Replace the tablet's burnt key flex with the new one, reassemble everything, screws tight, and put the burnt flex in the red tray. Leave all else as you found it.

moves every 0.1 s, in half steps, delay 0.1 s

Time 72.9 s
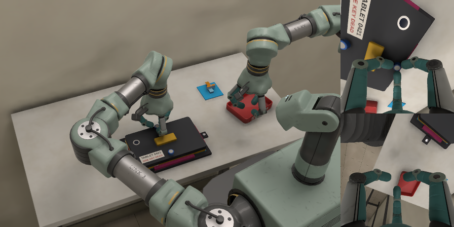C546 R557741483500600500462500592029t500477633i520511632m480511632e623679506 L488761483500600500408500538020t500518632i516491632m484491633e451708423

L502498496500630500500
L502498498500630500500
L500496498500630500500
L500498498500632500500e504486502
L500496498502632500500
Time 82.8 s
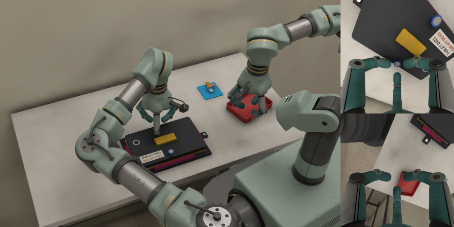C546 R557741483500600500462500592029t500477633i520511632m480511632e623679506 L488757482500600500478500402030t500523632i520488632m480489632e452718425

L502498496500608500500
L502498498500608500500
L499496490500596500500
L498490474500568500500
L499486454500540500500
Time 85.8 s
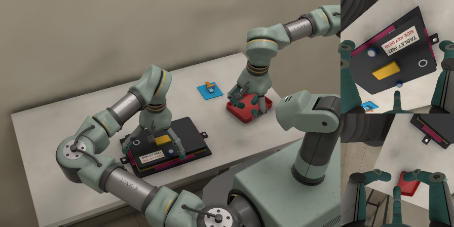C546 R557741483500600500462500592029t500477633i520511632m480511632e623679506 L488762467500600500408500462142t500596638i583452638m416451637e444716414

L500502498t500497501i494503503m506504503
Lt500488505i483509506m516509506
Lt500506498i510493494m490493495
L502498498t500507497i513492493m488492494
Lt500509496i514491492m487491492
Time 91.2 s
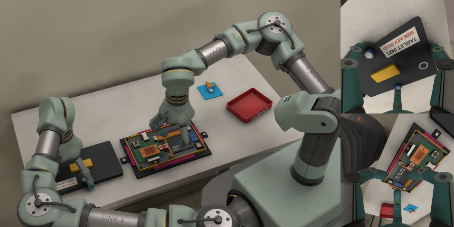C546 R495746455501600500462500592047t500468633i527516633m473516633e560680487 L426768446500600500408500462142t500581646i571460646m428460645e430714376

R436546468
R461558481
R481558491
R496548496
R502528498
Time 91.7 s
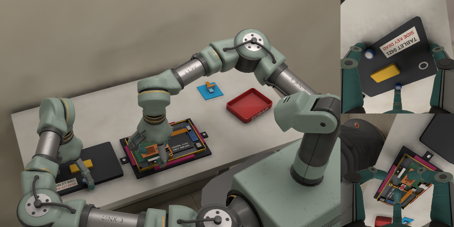C546 R487758451500600500462500592047t500468633i527516633m473516633e550688482 L427768446500600500408500462142t500581646i571460646m428460645e430714376

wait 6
Li482507505m519507506
hold
hold
hold
hold
R504498500 L504496500
hold
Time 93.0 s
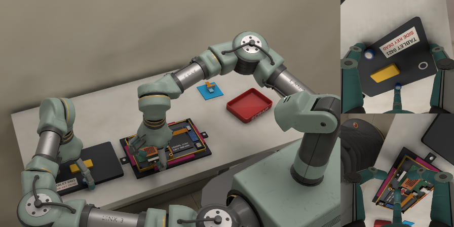C546 R487759451500600500462500592047t500468633i527516633m473516633e550689482 L427768446500600500408500462142t500580646i572459645m428459645e430714376

hold
R504512498 L504496500
R504526498
R504532498
R504526500
R504522500
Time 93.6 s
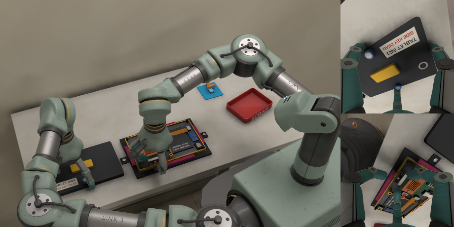C546 R488764451500600500462500592047t500468633i527516633m473516633e549692483 L427768446500600500408500462142t500580646i572459645m428459645e430714376

R502518500
R502510500
hold
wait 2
Rt500505500i496497500m504497500
Lt499490503i481507506
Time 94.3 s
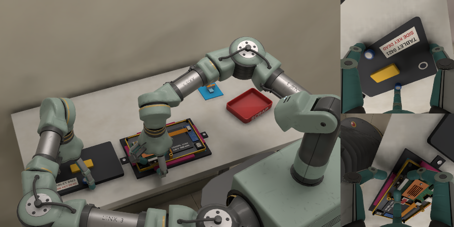C546 R487767451500600500462500592047t500468633i527516633m473516633e549694483 L427768446500600500408500462142t500580646i572459645m428459645e430714376

Rt500503500i496498500m504497500
Rt500501499i499500499m501500499
R504498498t500507497i491496495m509496495
Rt500515493i481490488m519490488
Rt500521488i473485478m528485478
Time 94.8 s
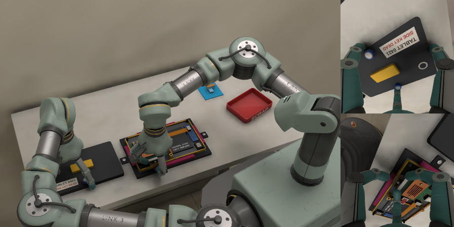C546 R487767452500600501462499592034t500480630i524512632m476513632e549694483 L427768446500600500408500462142t500580646i572458646m428459645e430714376

Rt500516489i471484475m530484475 L504494500
Rt500505498i473488480m527488480
Rt500482511i497505501m502503501
Rt500481512i496507502m502504502
Rt500485508m502504501 Lt499490503m520507506
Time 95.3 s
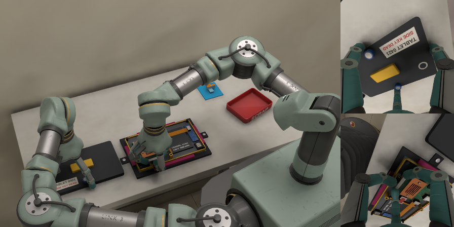C546 R487766451500600501462499592035t500478631i524513634m476512634e549694483 L427768446500600500408500462142t500580646i572458646m428459645e430714376

Ri495503500m504504500
Rt500499501m505503499
R502500502i495499499m506501499
Ri495499498m506501498
R502500504i494498498m507500498
hold
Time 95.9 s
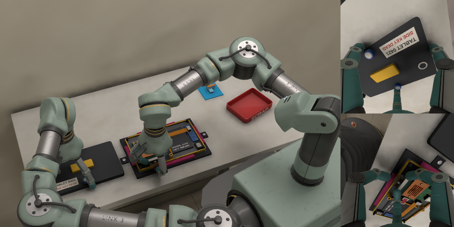C546 R488766451500600500462500592037t500475633i524514634m476513634e549694483 L427768446500600500408500462142t500580647i572458646m428458645e431714376

Ri493498498m508500498
R500500504i492498497m508500497
Li480507506
Ri491498497m509500497
R502498502m510501497
R502496502i491499496m510501496
R502494502i490499496m511501496
R502492502
Ri489498496
R502490502i489498495m512501495
Ri488498495
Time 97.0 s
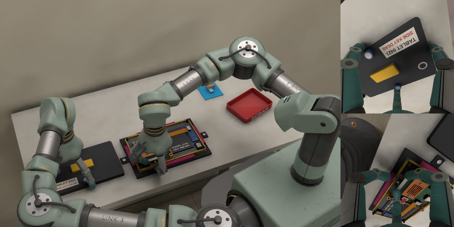C546 R487766451500600500462500592036t500475633i524513634m476512634e549694483 L427768446500600500408500462142t500580647i572458646m428458645e430714376

Ri488498494m513501494
Ri487499494 Lt499492502i479507506m521507506
Rm513500494
Ri486499494m513498494
Ri485499493m514498493
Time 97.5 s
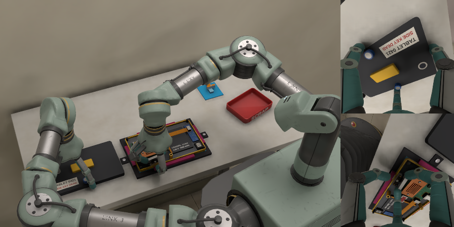C546 R487765452500600500462500592037t500475633i524512634m476514634e549693483 L427768446500600500408500462142t500580646i572458646m428458645e430714376

Rm514497493
hold
Ri484499492m515497492
Rm515496492
Ri483500492
Ri483500491m516496491
Ri482500491
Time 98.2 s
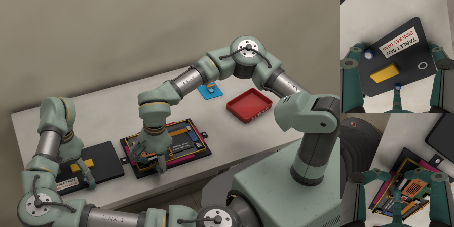C546 R487765452500600500462500592037t500475633i524513634m476513633e549693483 L427768446500600500408500462142t500580646i572458646m428458645e430714376

Rm517496491
Rt500500504
Rt500499505i482498491m518498491
hold
Rt500499502
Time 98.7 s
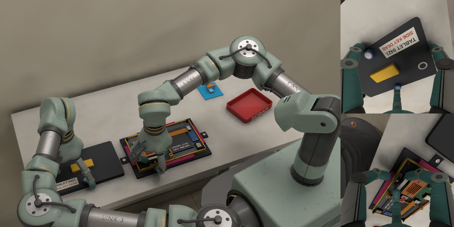C546 R487765452500600500462500592038t500474638i523514634m475512633e549693483 L427768446500600500408500462142t500580646i572458646m428458645e430714376

Ri483497490
Rt500499501i483496490
hold
hold
hold
hold
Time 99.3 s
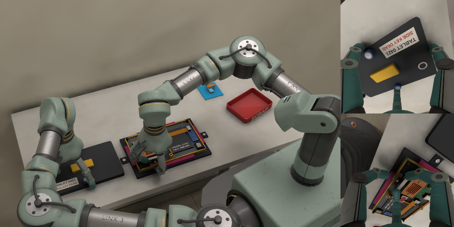C546 R487765452500600500462500592038t500473639i523513633m475512633e549693483 L427768446500600500408500462142t500580646i572458646m428458645e430714376

R502496500
R502494500
hold
R504494498
R504494498
R504494500
R504494500
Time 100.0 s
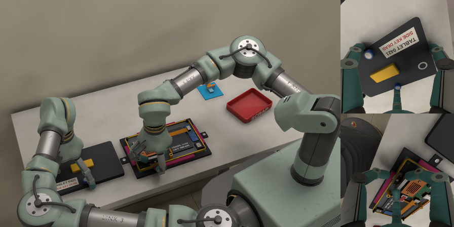C546 R487765452500600500462500592038t500473639i523513633m475512633e549693483 L427768446500600500408500462142t500580646i572458646m428458645e430714376

R502494500
hold
R502494500
hold
R504494500
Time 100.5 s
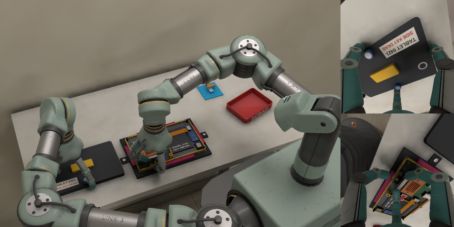C546 R487764452500600500462500592038t500473639i523513633m475512633e549692483 L427768446500600500408500462142t500580646i572458646m428458645e430714376

hold
hold
hold
R510478501
R523462511
R545464537 Lt500493502i478508506m522507506
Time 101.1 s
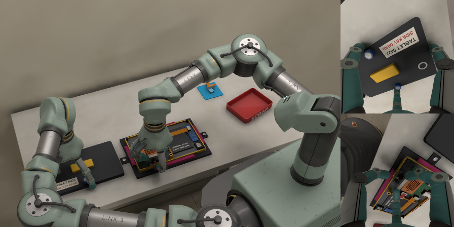C546 R488761453500600500462500592038t500473639i523513633m475512633e551690484 L427768446500600500408500462142t500580646i572458646m428458645e430714376

R569482566
R582494585e583502569
R580502585
R560516562
R536532536
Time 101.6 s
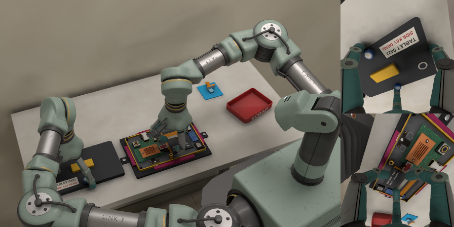C546 R504760469500600500462500592038t500473639i523513633m475512633e568689497 L427768446500600500408500462142t500580646i572458646m428458645e430714376

R515532513
R504524502
R502510500
R504504500500500500500t500502499
Rt500502498
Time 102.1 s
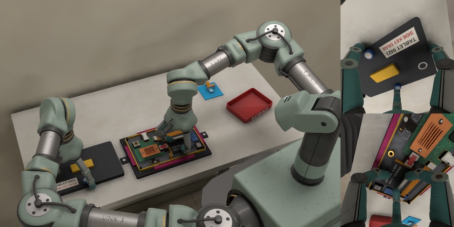C546 R506765471500600500462500592037t500475637i523513633m475512633e569692499 L427768446500600500408500462142t500580646i572458646m428458645e430714376

Rt500501499
hold
Rt500498501
Rt500500499i488496493m512496494
Rt500500501i495499498m505500498
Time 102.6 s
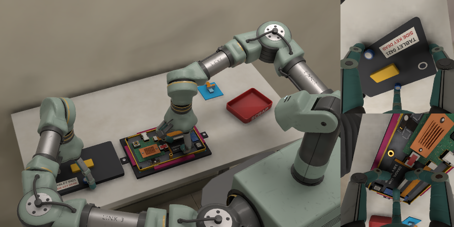C546 R506765471500600500462500592036t500476636i523512633m475511633e569692499 L427768446500600500408500462142t500580646i572458646m428458645e430714376

Rt500499500i501501500m500501500
Rt500498500i502502500m498502500
R502498500t500496500i503503500m497502500
Rt500495500i504503500m496503500
Rt500491500i504503502m496504502
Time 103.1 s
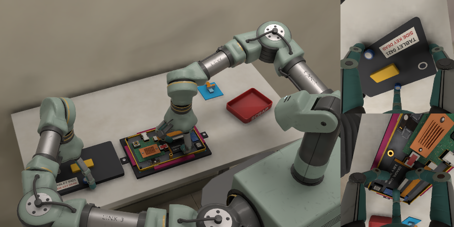C546 R506765471500600500462500592043t500473635i527515633m472513633e569692499 L427768446500600500408500462142t500580646i572458646m428458645e430714376

Rt500492498i502501500m499503500
Rt500494498
Rt500499498
Rt500502500 Lt500494502i477507506m523507506
hold
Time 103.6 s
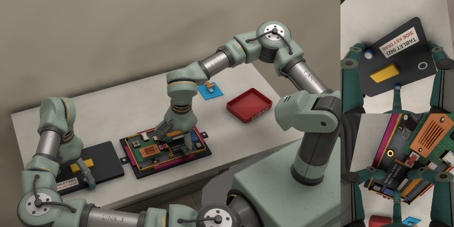C546 R506765471500600500462500592050t500466633i529516633m471516633e569692499 L427768446500600500408500462142t500580646i572458646m428458645e430714376

Rt500502500
hold
R502494498
R502484498
R500474496
R491466485
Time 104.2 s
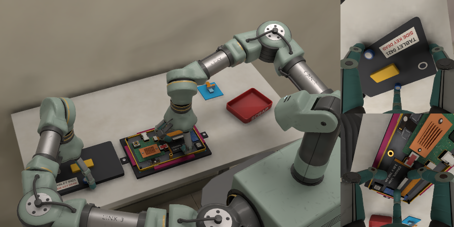C546 R505763471500600500462500592049t500468633i529516633m471516633e569691498 L427768446500600500408500462142t500580646i572458646m428458645e430714376

R478468469
R458478447
R443490430
R439498422
R441500426
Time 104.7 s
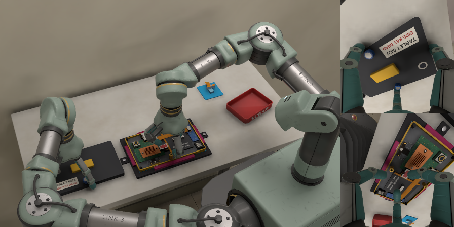C546 R495759459501600500462500592049t500468633i529516633m471516633e557689490 L427768446500600500408500462142t500580646i572458646m428458645e430714376

R456498443
R469498460
R487498479
R495498490
hold
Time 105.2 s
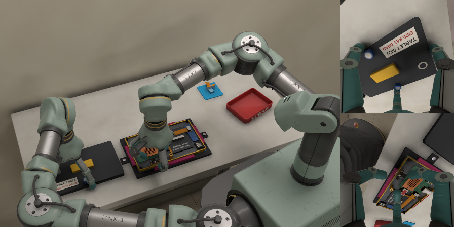C546 R488759450500600500462500592049t500468633i529516633m471516633e550690483 L427768446500600500408500462142t500580646i572458646m428458645e430714376

hold
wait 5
R506512494t500501500i497499499m503499499
R507524489t500505499i492496497m508496497
R507528489t500502500i497498499m503498499
R506524496t500499500i502501501m499501501
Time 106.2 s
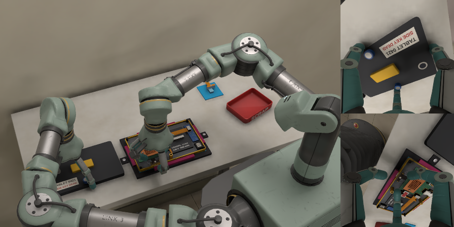C546 R488762449500600500462500592041t500470633i524514631m476514631e549692483 L427768446500600500408500462142t500580646i572458646m428458645e430714376

R504518500t500498500
R502516500
Ri501501500
Rm499500500
R504498498
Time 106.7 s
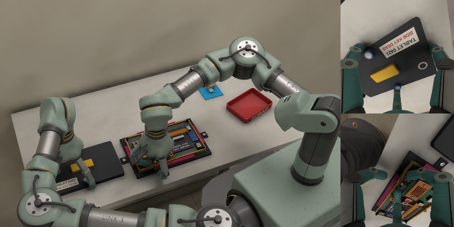C546 R488766449500600500462500592046t500469633i527516633m474516633e549694483 L427768446500600500408500462142t500580646i572458646m428458645e430714376

Li476507506
hold
Rt500503500i496498500m503497500 Li477507506
Rt500510500i491494500m509494500 Lm522507506
R504498498t500506497i490494495m510494495
Rt500517490i477486483m524486483 Lm523507506
Rt500523483i469482469m531482468
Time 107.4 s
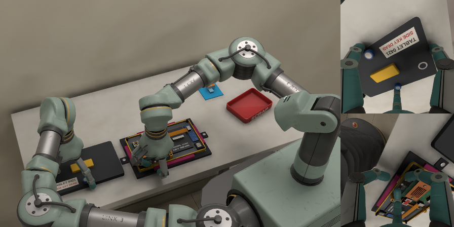C546 R488767449500600500462500592032t500477631i521512632m479512632e549694483 L427768446500600500408500462142t500580646i572458646m428458645e430714376

Rt500522485i467482465m533482464
Rt500509496i467485467m533485466
Rt500482515i497503502m502502501
Rm503505502
Ri497505502
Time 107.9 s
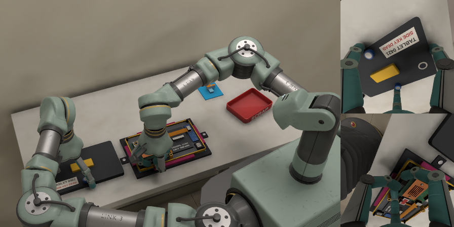C546 R488766450500600500462500593022t500489627i521508632m478508632e549694483 L427768446500600500408500462142t500580646i572458646m428458645e430714376

Rt500495503i495503500m505503500
Rm506500499
Ri494499498m507499498
Rm507498497
R502500500i493498498m508497497
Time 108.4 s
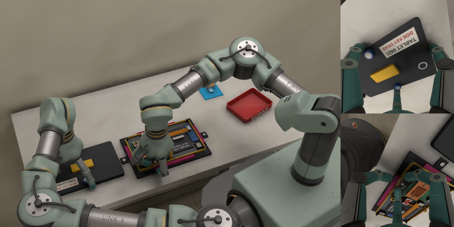C546 R488766449500600500462500592031t500479633i521513634m479513635e549694483 L427768446500600500408500462142t500580646i572458646m428458645e431714376

Ri492497497m509497496
R502500502i492497497m509496496
Ri491497496m510497495
Ri491497496m511497495
R502500500i490497496m511497495
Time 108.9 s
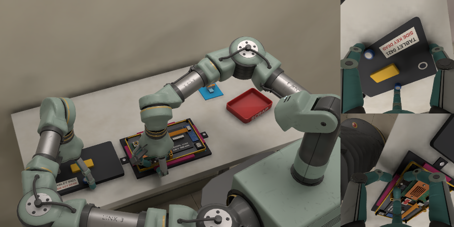C546 R488766449500600500462500592029t500479633i521511634m479511634e549694483 L427768446500600500408500462142t500580646i572458646m428458645e430714376

Ri490497495m512497494
R502498500i489497495
Rm513497494
R504496500i488497494m514497493
hold
R504494498i487498494m515497493
R504492498i486498493m515497492
hold
R502492498i485498492m516497491
R502490498m516497490 Lt500494502i476507506
Ri484498492m517497490
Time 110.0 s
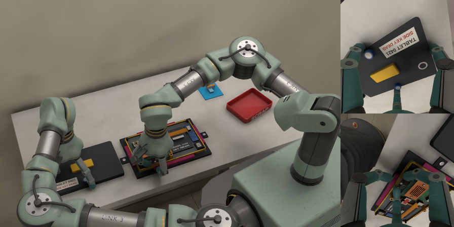C546 R488766450500600500462500592029t500479633i521510634m479510634e549693483 L427768446500600500408500462142t500580646i572458646m428458645e430714376

Ri484497491
Ri483497491m518497489 Li477507506
R504496500i483498490
Ri482498490m519497488
Ri482498489
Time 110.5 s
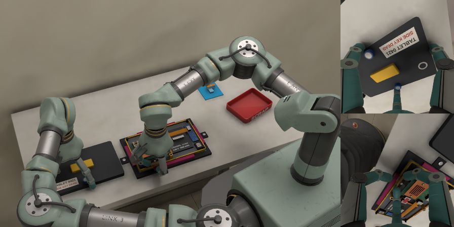C546 R488765449500600500462500592029t500479633i521510634m479510634e549693483 L427768446500600500408500462142t500580646i572458646m428458645e430714376

Rt500496505
Rt500495506
Rt500495505
Rt500497503
Li476507506
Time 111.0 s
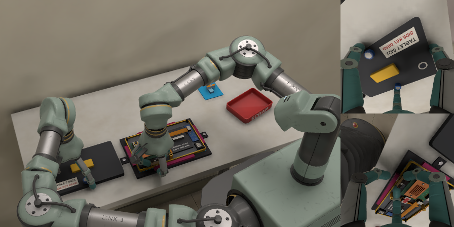C546 R488765449500600500462500592033t500473639i521510634m479510634e549693483 L427768446500600500408500462142t500580646i572458646m428458645e430714376

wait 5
R502494500494500498500 Lt500495501
R502492502490500497500
R502492502488500495500
R504494500490500497500 Li477506506
R504494498494500496500
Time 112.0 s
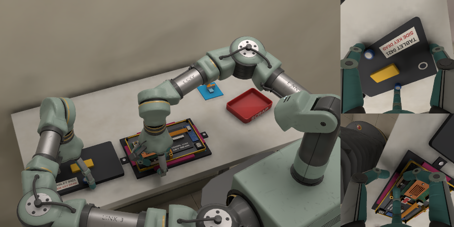C546 R488765450503600494462507592033t500473640i521510634m479510634e549695484 L427768446500600500408500462142t500580646i571458646m428458645e430714376

R506494494496500498500
R505494492496500498500
R507492489494500498500
R507492489492500497500
R507492489490500495500
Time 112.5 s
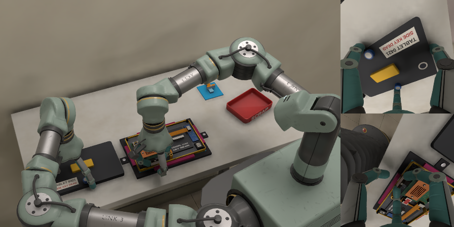C546 R489764448504599489462512592034t500473640i522511634m479510634e549696485 L427768446500600500408500462142t500580646i571458646m428458645e430714376

R507494489490500495500
R507494489490500497500 Lt500494502
R507490487
R507484489
R511464491500498500500
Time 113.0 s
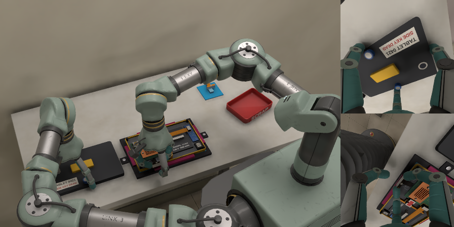C546 R490763446507598482463519591033t500473640i521511634m479510633e550696485 L427768446500600500408500462142t500580646i571458646m428458645e430714376

R520448501500496500500
R546452529498492500500
R574470559498490500500
R592486582498490498500
R598494590498490498500
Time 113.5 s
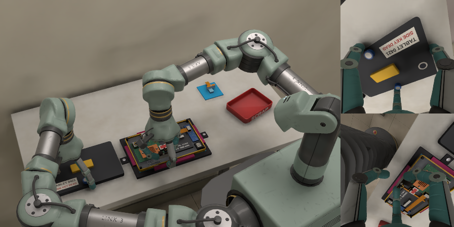C546 R499755452508598482458520589033t500473640i521511634m479510633e561691493 L427768446500600500408500462142t500580646i571458646m428458645e430714376

R598498590498490498500e594502560
R598498588498490498500e596504554
R596498588498492498500
R596498588498492498500
R596498588498490498500
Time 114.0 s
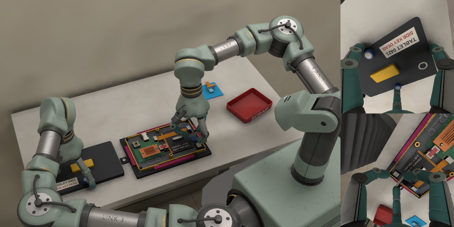C546 R523755475511597480452522585033t500473640i521511634m479510633e584690505 L427768446500600500408500462142t500580646i571458646m428458645e430714376

R598498588500490496500
R598498588500490498500
R598498588498490498500
R598498590498490498500
R596498590498490498500
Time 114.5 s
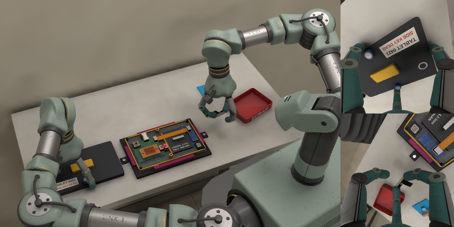C546 R545755495513597480445524580033t500473640i521511634m479510633e607689510 L427768446500600500408500462142t500580646i571458646m428458645e430714376

R594498586500492498500
R588498580500492498500
R573498565500494498500
R553498547500494498500e528484492
R530498524e510484493
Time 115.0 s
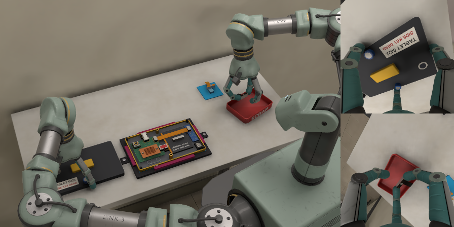C546 R562755511515597479441526577033t500473640i521511634m479510633e622687509 L427768446500600500408500462142t500580646i571458646m428458645e430714376

Re498488496
R502498502500500500500
hold
R502498498
R502502498
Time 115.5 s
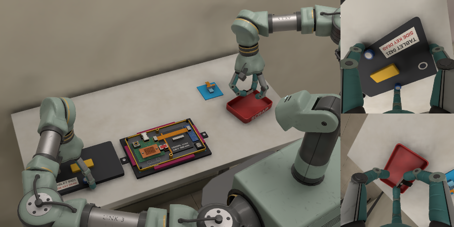C546 R564755514516597479440526576033t500473640i521511634m479510633e622686508 L427768446500600500408500462142t500580646i571458646m428458645e430714376

R500520500500500498500
R496542504498498498500
R496550504
R498544504
R502534500500500500500
